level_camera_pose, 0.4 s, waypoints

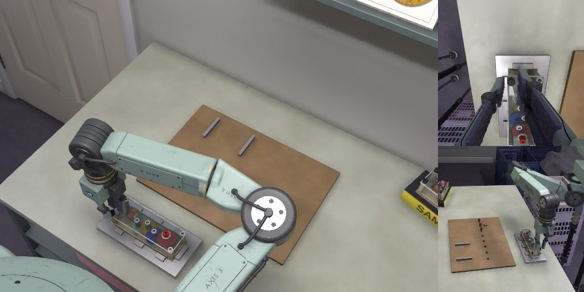R -235 1067 632, 0 100 0, 55 0 84, 20. Base. Camera 1148, 0 80 61, 100 -1 0
R441767408500600500555500584020 B500500500

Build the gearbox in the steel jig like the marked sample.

R454759411500600500555500584020
